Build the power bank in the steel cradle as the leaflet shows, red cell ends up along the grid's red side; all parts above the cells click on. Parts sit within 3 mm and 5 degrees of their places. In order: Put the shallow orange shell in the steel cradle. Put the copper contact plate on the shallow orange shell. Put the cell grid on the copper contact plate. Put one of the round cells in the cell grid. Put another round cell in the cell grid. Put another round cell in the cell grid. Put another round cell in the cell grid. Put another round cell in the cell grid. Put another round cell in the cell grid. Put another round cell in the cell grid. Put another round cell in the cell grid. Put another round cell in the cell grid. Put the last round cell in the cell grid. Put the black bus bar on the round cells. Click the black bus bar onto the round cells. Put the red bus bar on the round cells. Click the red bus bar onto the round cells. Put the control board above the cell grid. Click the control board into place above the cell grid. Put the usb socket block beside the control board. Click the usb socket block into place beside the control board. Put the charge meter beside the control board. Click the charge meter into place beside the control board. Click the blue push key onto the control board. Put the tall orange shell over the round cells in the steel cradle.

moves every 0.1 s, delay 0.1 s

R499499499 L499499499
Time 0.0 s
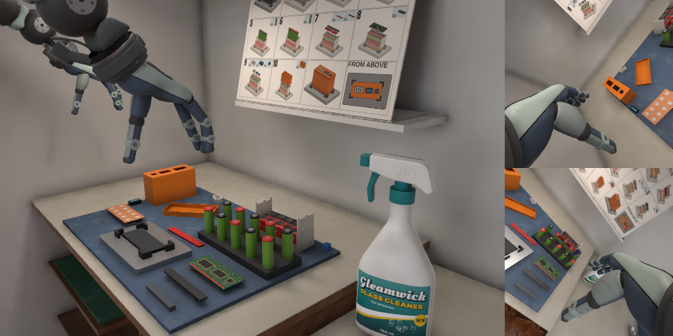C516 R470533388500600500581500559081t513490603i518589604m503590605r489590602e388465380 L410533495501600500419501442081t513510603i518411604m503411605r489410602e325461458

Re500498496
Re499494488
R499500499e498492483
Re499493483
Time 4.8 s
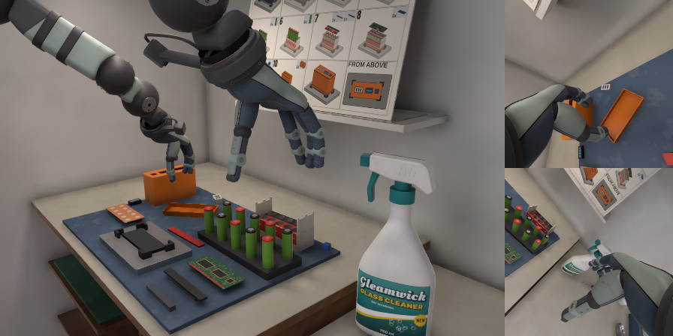C516 R503533367500600500581500558081t513490603i518589604m503590605r489590602e419462353 L458569478501600500463500407053t513492605i520427606m505427605r492466555e392478437

L510527503500487499500
L506519502500491500500
L502509501
hold
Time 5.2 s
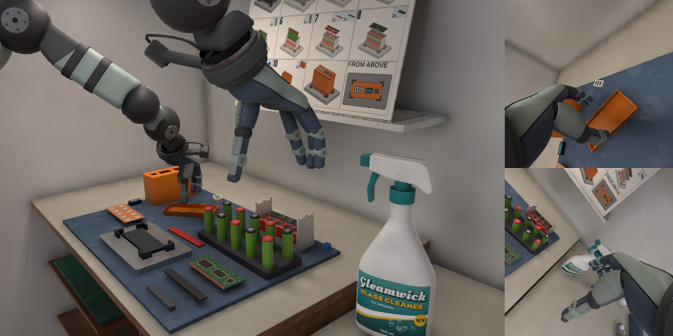C516 R503533367500600500581500558081t513490603i518589604m503590605r489590602e419462353 L462581479501600500481500402058t513496605i520425606m505425605r492466556e403491436

hold
hold
hold
hold
hold
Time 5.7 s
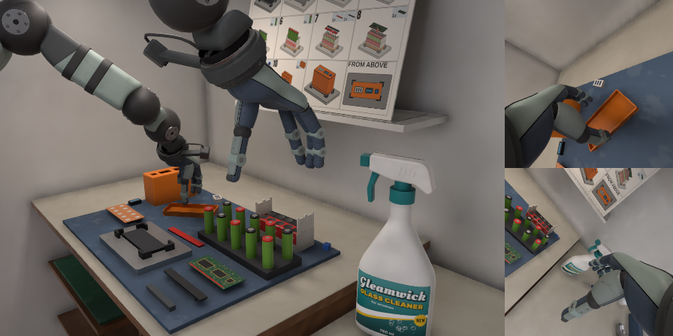C516 R503533367500600500581500558081t513490603i518589604m503590605r489590602e419462353 L462580479501600500480500402058t513496605i520425606m505425605r492466556e403491436

L498498500
hold
hold
L499500500
hold
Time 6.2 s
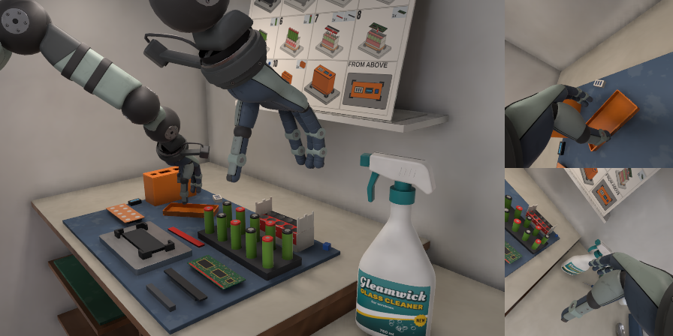C516 R503533367500600500581500558081t513490603i518589604m503590605r489590602e419462353 L462580479501600500480500402058t513496605i520425606m505425605r492466556e403490436

L499502500
L498506499
L498510499500499500500
L499512500
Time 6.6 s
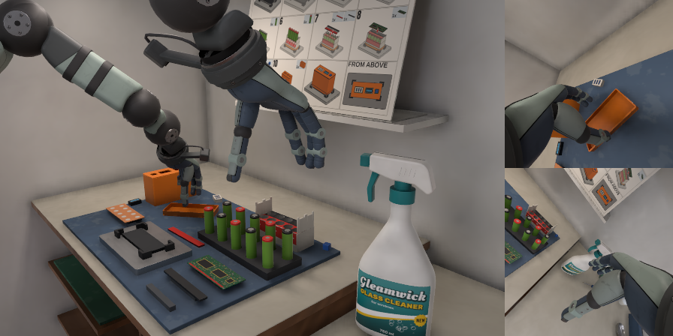C516 R503533367500600500581500558081t513490603i518589604m503590605r489590602e419462353 L462582479501600500480500402058t513496605i520425606m505425605r492466556e404491436

L499512500t500497500i500502500m500504500
L499510500t500495500i500504500m500505500
L498507500m500505500
L498503500t500496500i500504500m500505500
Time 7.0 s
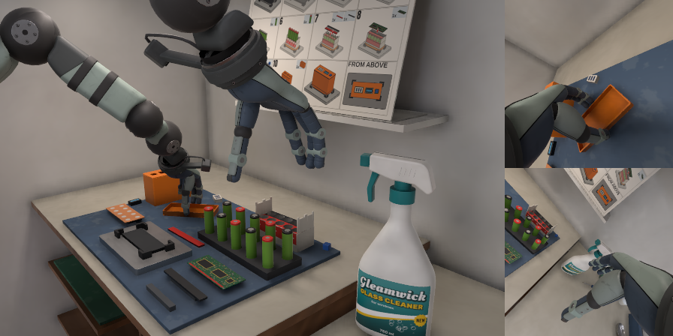C516 R503533367500600500581500558081t513490603i518589604m503590605r489590602e419462353 L462587480501600500481500402052t513493605i520428606m505429605r492466556e406495437

L498502499t500501500i500504500m500505500
Li500504500m500499500
Li500499500m500501500
Lt500490500i500502500m500503500r500500499
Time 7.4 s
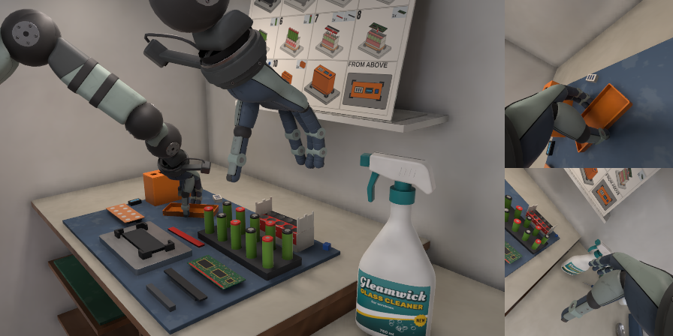C516 R503533367500600500581500558081t513490603i518589604m503590605r489590602e419462353 L462588480501600500481500402051t513494605i520431606m505430605r492466556e406495437

Lt501482498i500507499m500508498r500500497
L499499500t501477497i499511499m500511498
L499498500
L499494500t501478496i499512498m499513497r500500498
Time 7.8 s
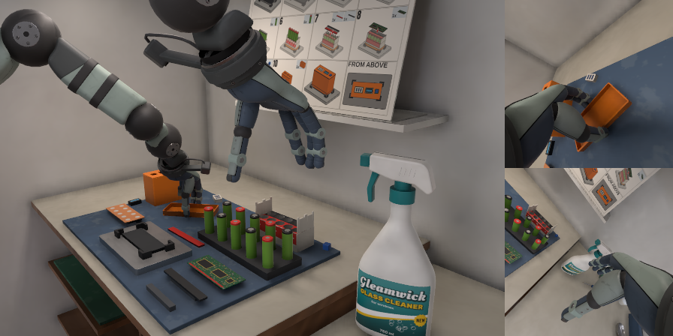C516 R503533367500600500581500558081t513490603i518589604m503590605r489590602e419462353 L462588479501600500481500402047t513491605i520431605m506431605r492466553e406495437

L498490498501502500500r500500498
L495488491502505500500r500500498
L493488482502509500500
L491489473503512501500r500500498
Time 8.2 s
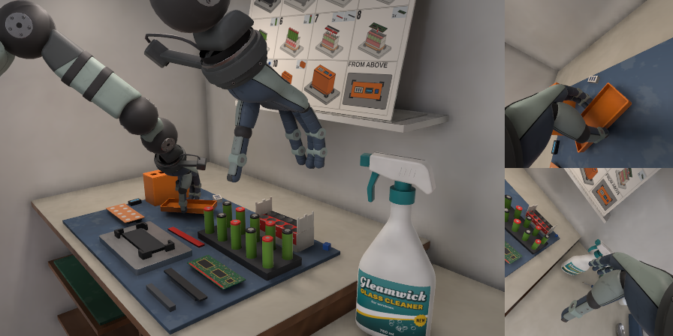C516 R503533367500600500581500558081t513490603i518589604m503590605r489590602e419462353 L461584477501600502476502403047t512491605i519432605m505432605r492466551e404492436

L489491466504515501500
L487493463505516500500e490482486
L487494463505516500500i500510499r500499498e490486493
L487495464504516499500e490488496
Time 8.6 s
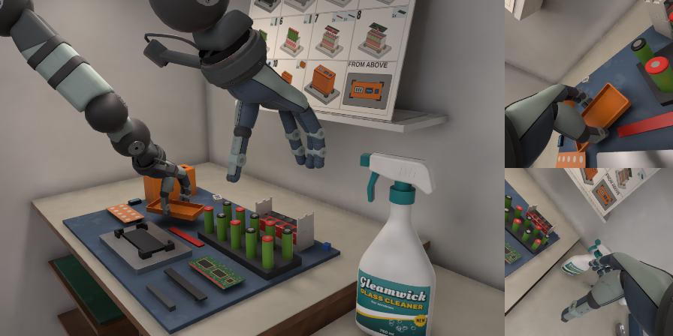C516 R503533367500600500581500558081t513490603i518589604m503590605r489590602e419462353 L455580460502600509451509413047t512491604i520432605m505432605r492466549e398482429

L487495465504516499500e491490498
L487495464504516499500e493491494
L487495464504516499500r500499499e494491488
L488496469504514499500e496494491
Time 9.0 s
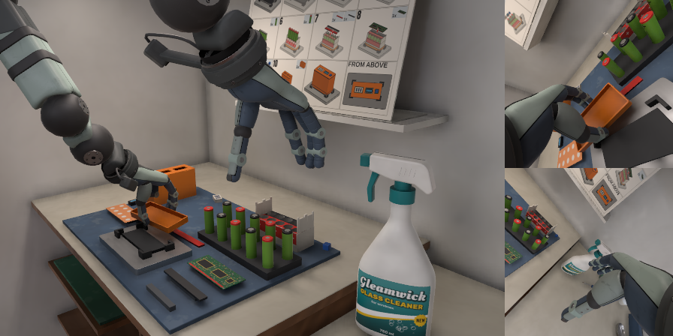C516 R503533367500600500581500558081t513490603i518589604m503590605r489590602e419462353 L449578444507599515432515429047t513491604i520432605m505432605r492465547e395477425

L490496475503511499500e498498499
L493497482502508499500e499499500
R499500501 L495499488501505499500
L497499494
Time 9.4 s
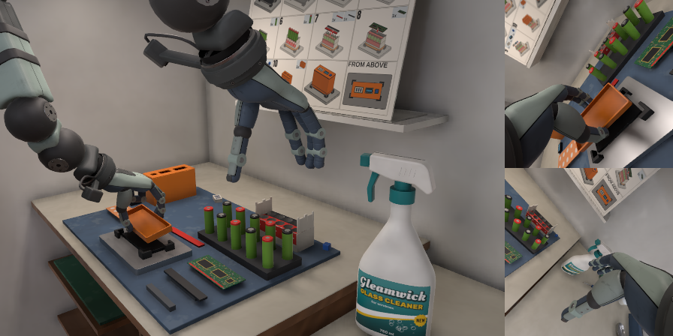C516 R503533367500600500581500558081t513490603i518589604m503590605r489590602e419462353 L446577436510598517424519438047t513491604i520432605m505432605r492464547e394476424

hold
hold
hold
L498502501501501501500e503504504
L497505500e505507507
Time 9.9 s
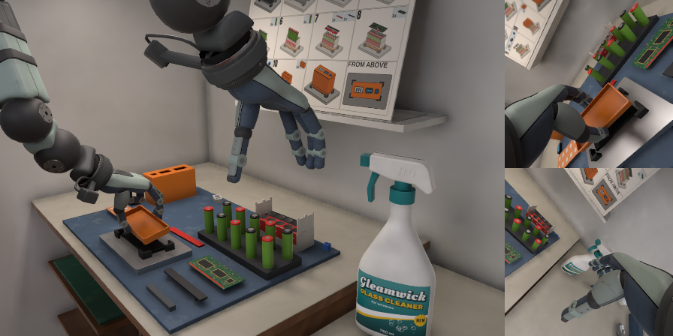C516 R503533367500600500581500558081t513490603i518589604m503590605r489590602e419462353 L446577435511598517423519439047t513491604i520432605m505432605r492464547e394475423

L498507500e507508508
L499506500e507508507
L500504498e505506504
L501502497
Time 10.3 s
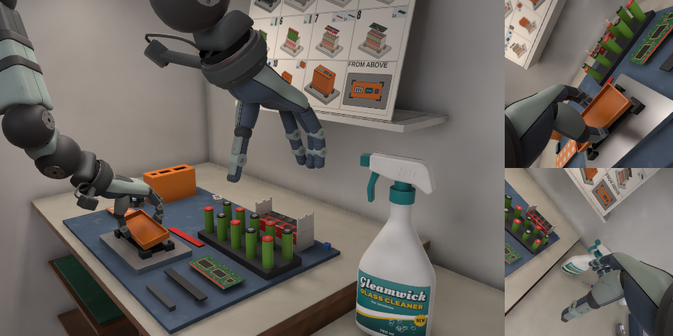C516 R503533367500600500581500558081t513490603i518589604m503590605r489590602e419462353 L446580436510598518422519440047t513491604i520432605m505432605r492464547e397479426

L499503499497500497500
L497504500494500494500
L496503499
L496501497498500499500
